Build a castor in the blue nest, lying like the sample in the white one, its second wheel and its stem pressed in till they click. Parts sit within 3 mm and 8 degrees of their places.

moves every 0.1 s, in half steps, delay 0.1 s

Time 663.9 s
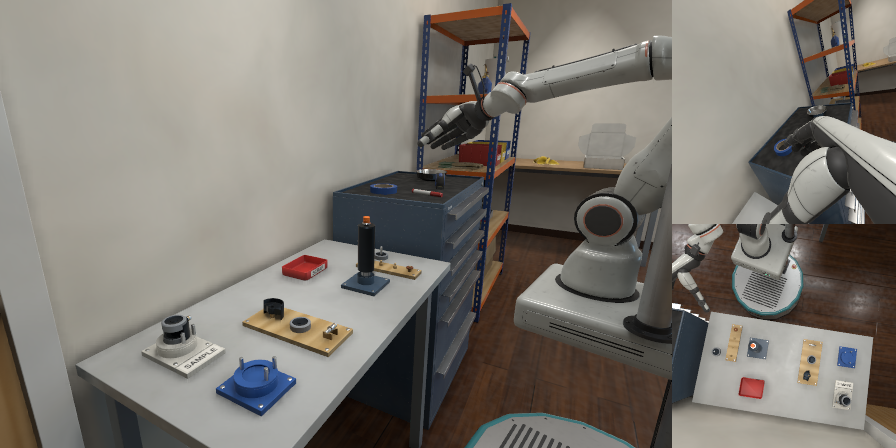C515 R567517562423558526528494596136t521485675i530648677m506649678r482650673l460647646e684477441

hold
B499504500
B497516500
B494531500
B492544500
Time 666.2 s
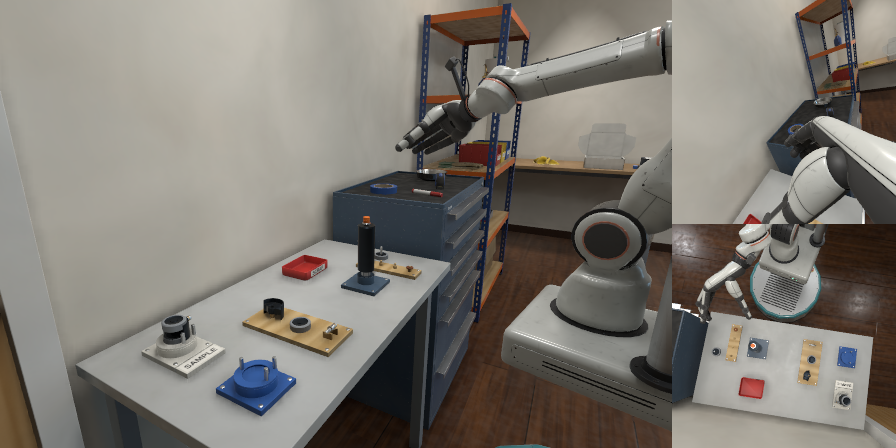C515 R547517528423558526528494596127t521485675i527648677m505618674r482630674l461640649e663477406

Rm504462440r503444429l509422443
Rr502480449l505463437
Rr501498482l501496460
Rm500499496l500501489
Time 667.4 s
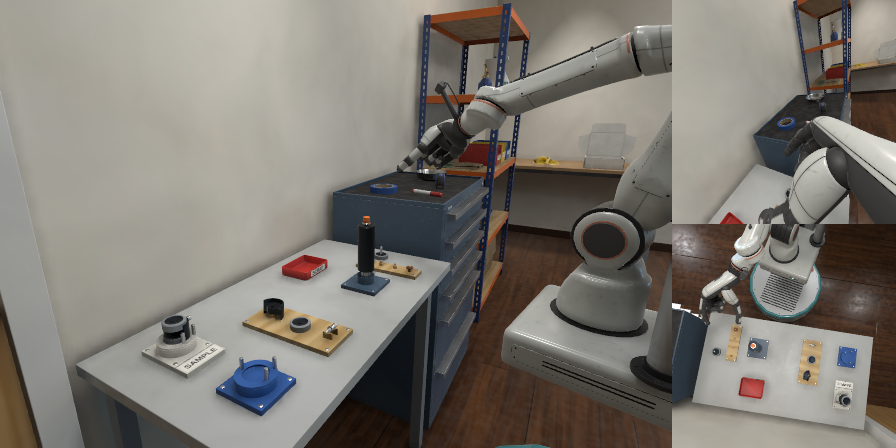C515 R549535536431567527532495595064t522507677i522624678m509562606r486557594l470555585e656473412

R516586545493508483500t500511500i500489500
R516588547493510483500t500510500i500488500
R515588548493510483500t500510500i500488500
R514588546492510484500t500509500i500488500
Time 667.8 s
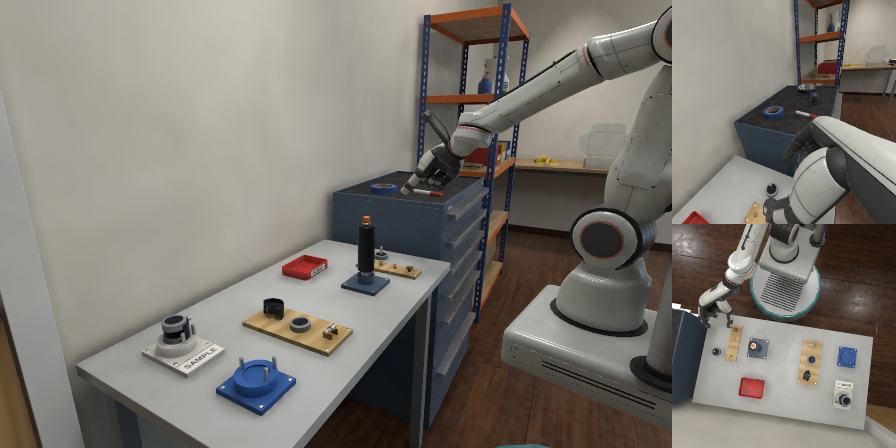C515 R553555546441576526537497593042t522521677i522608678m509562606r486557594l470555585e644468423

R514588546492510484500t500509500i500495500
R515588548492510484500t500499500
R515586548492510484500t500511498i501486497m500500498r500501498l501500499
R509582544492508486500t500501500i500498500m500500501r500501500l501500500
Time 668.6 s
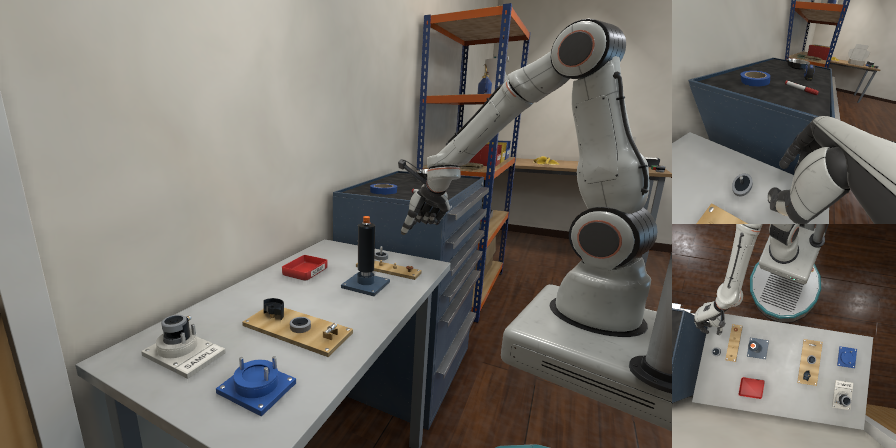C515 R557591565461590521547500588015t521540675i522591677m509562604r486557593l470556584e620471454

R487516510499502496500i498514503m500500502r500500502l500500502
Rt499484504
hold
hold
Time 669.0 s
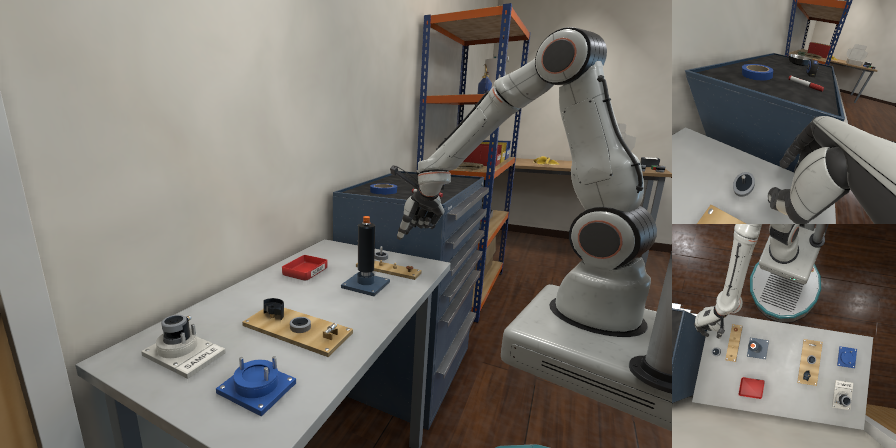C515 R554595567463591520548500588023t521535676i521597678m509562605r486557594l469556585e615473459

R502498499
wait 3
R502496499
hold
hold
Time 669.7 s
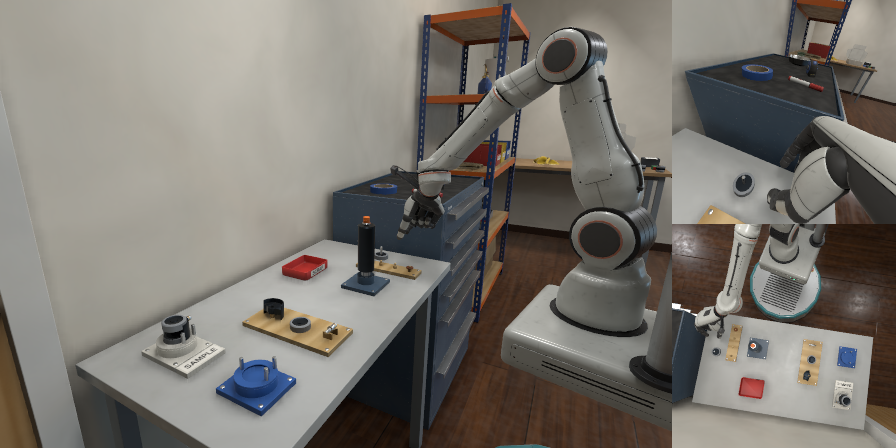C515 R554594567463591520548500588024t521534677i521597678m509562605r486557594l469556585e616473459

hold
R493506505
R480514510
R464524518
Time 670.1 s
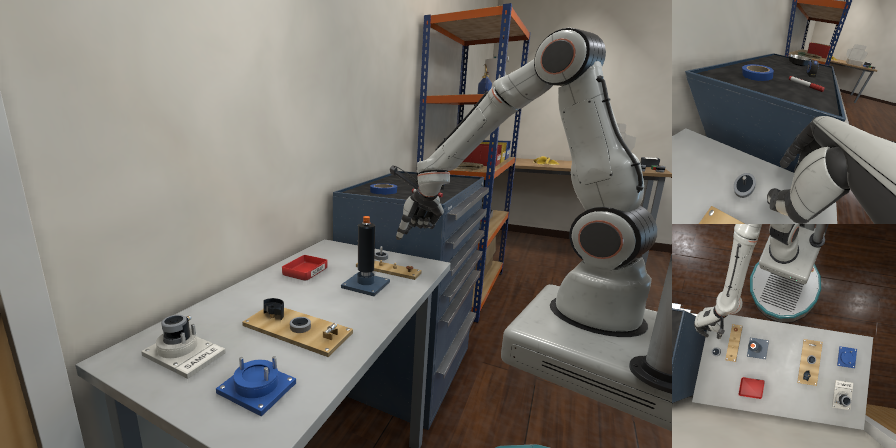C515 R553595567463591520548500588024t521534677i521597678m509562605r486557594l469556585e615473460

R451532523
R447534525
R454530525
R462528519
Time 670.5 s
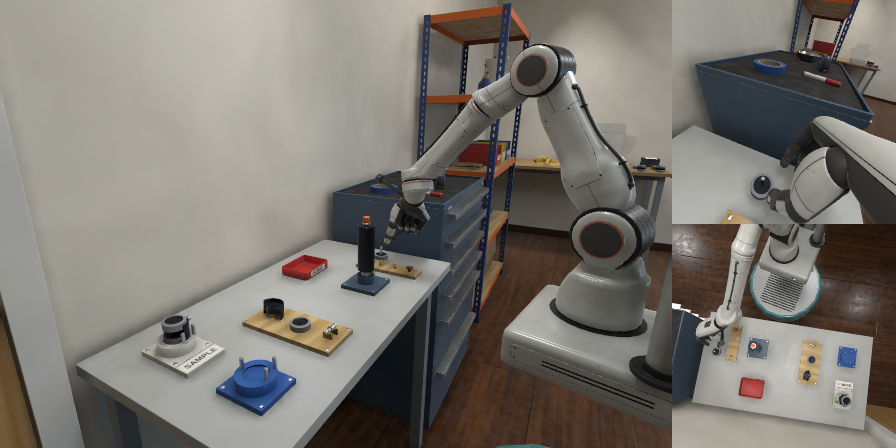C515 R543603573464591519548500588024t521534677i521597678m509562605r486557594l469556585e607478468

R471526514
R482524509
R491522506
R498518501
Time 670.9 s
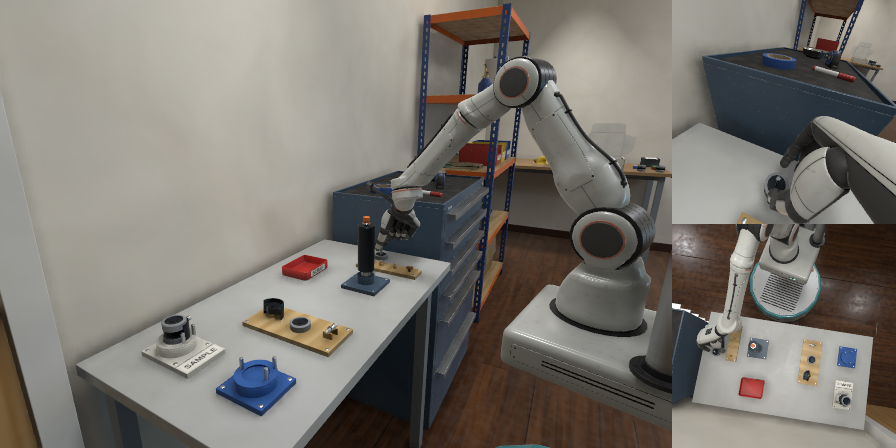C515 R537609576464591520548500588024t521534677i521597678m509562605r486557594l469556585e601484473

R502510499
R502502499
hold
hold
R502502499
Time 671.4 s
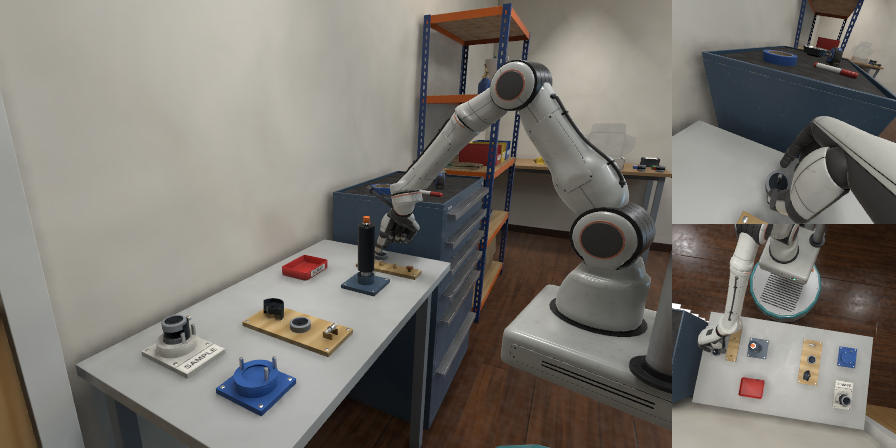C515 R537611576463591520548500588024t521534677i521597678m509562605r486557594l469556585e599485474

R502504499
hold
hold
R501498497
hold
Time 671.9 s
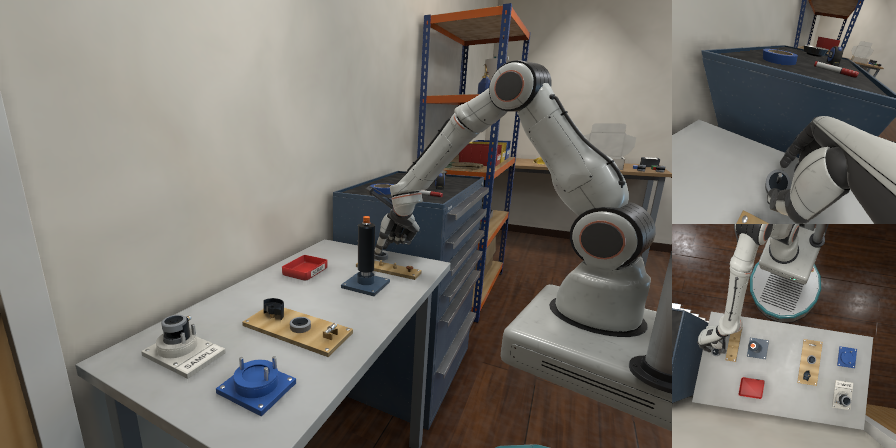C515 R537612576463591520548500588024t521534677i521597678m509562605r486557594l469556585e599485475

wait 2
Rt500508500i500495500
hold
Rt500507500i500495500
Rt500505500i500495500
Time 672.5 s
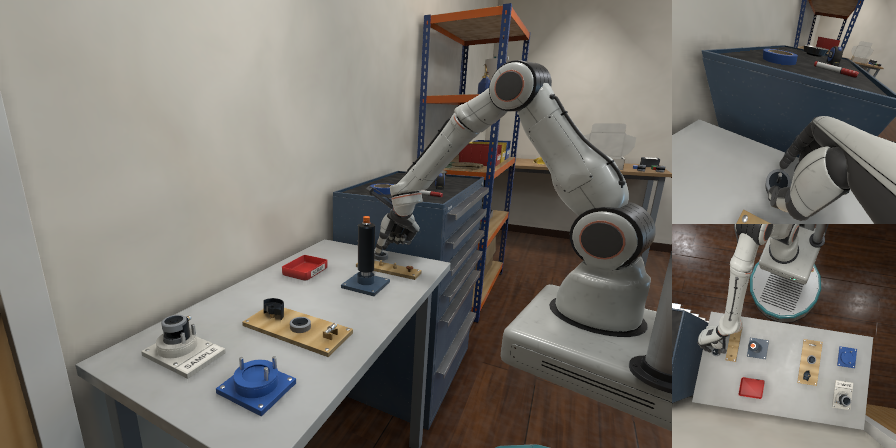C515 R537612576463591520548500588016t521540677i522594678m509562605r486557594l469556585e599485475

Rt500504500i500495500
Rt500505500i500494500
Rt500505500i501494500
Rt500505500i501494500
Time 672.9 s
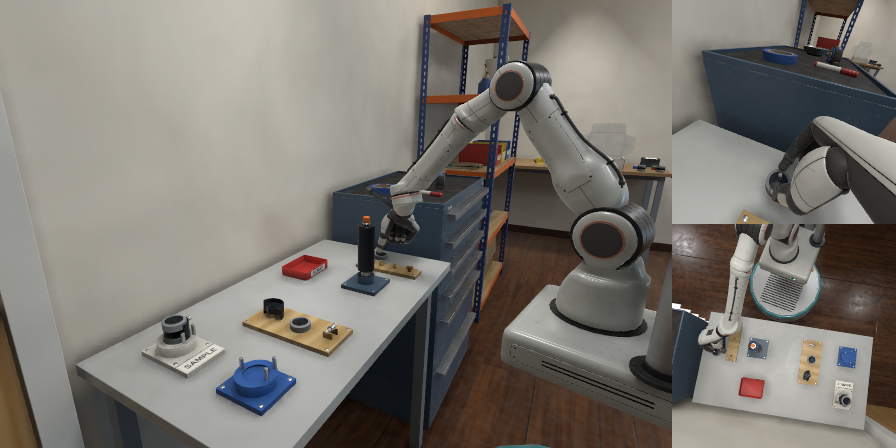C515 R537612576463591520548500588007t522546677i522588678m509562605r486557594l469556585e599485475

Rt500505500i501494500
Rt499505500i500494500
Rt499505500i500494500
Rt500506500i501494500
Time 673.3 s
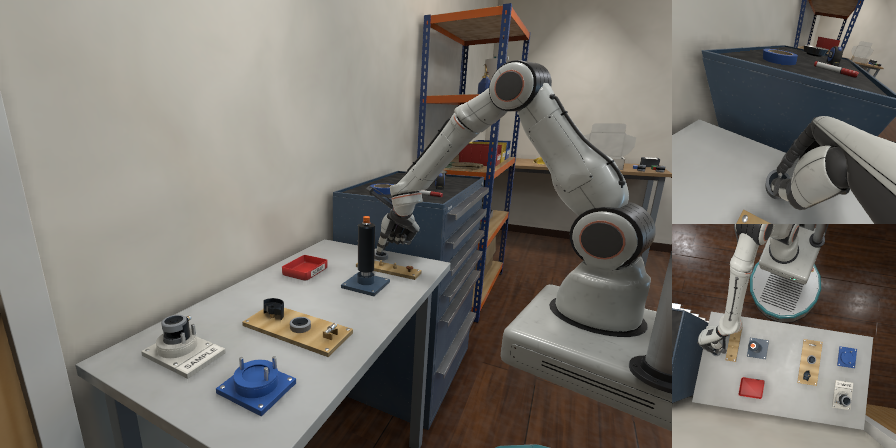C515 R537612576463591520548500588000t521552677i523581679m509562605r486557594l469556585e599485475

Rt501504498i501496498l501500499
Rt501507497i501493497m500500497r500500497l501500497
Rt501511496i501489496m500499495r500500496l501501496
Rt501510497m500500495r500500496l501501496
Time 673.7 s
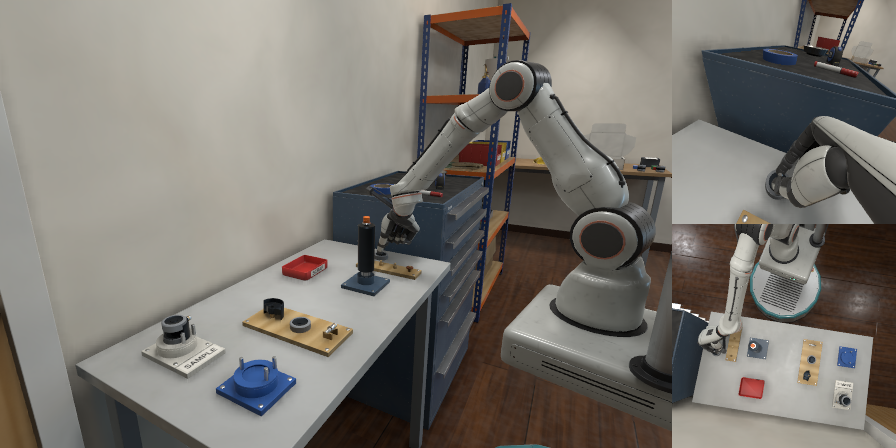C515 R537612576463591520548500588000t521554677i523579678m509562604r486557593l470556584e599485475

R502492499m500500495r500500496l501501496
R502482499t502510497m500500496r500500496l501501497
R502464499m500500496r500501496l500501497
R500446500m500500496r500501496l500501497
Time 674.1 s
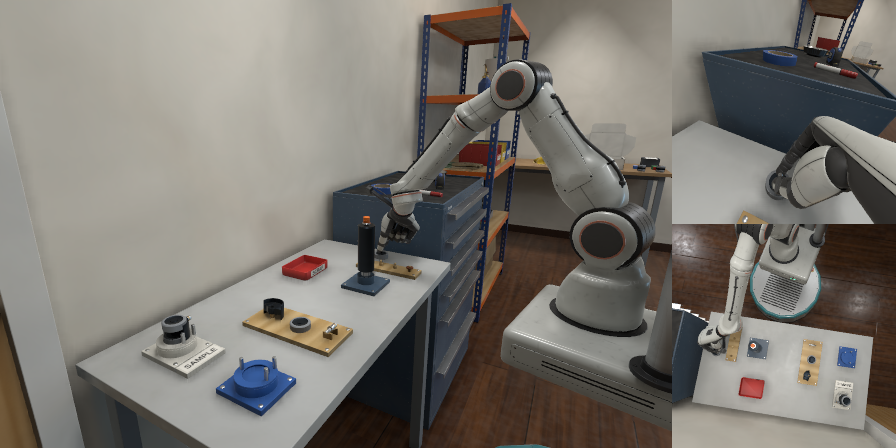C515 R537610576463591520548500588000t521554677i523578679m509562598r486557587l470557578e600485474

R499426498500498500500m500500496r500501496l500501497
R495412493500496500500m500500496r500501496l500501497
R488400485500494500500m500501496l500501497
R477398475r499502498
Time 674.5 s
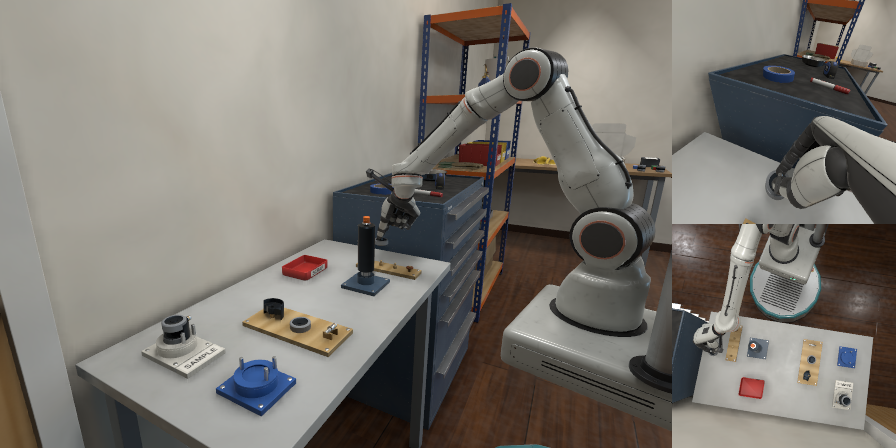C515 R536595576463591520547500588000t521554677i523578679m509562593r486558582l470558574e605479468

R464406463498496501500m500502498r499502498
R454416454498494501500
R449422447500494500500
R447428441500494500500
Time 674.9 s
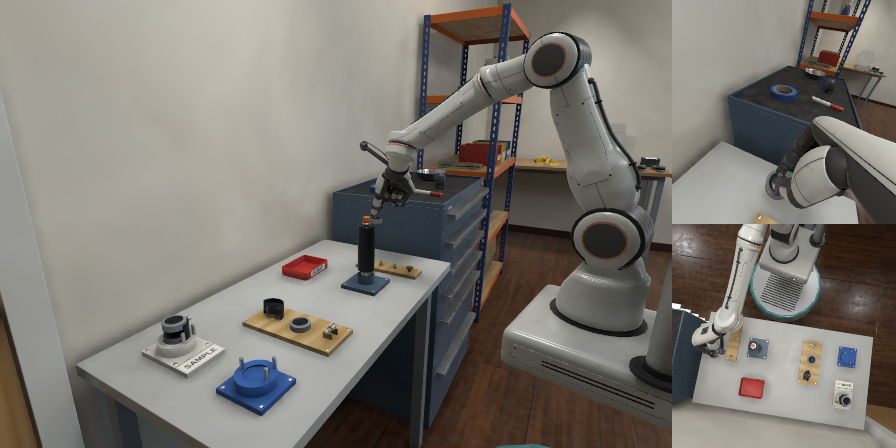C515 R529574568462591519544500590000t521554677i523578679m509564590r486560580l469559572e610474459

R443430436
R443436432497496499500
R443446426497494499500
R444458417498494501500
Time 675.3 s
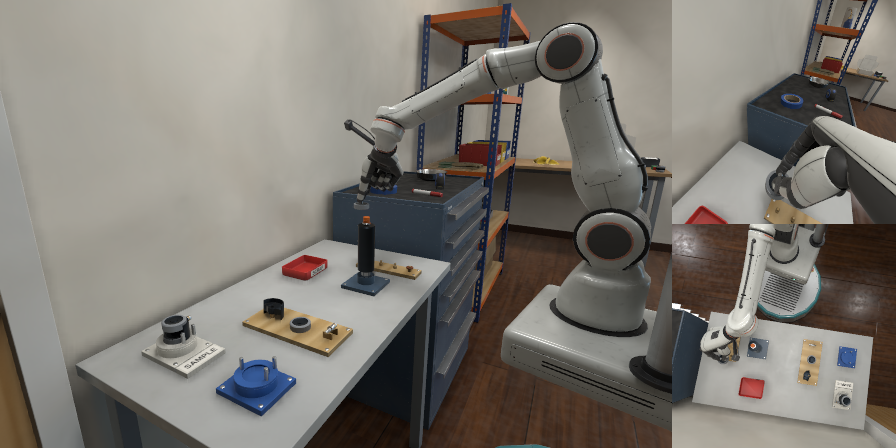C515 R517559555462591518542499591000t521554677i523578679m509564590r486560580l469559572e611472452

R447468409498494501500
R452478405
R455488402500496500500
R456498399500494500500
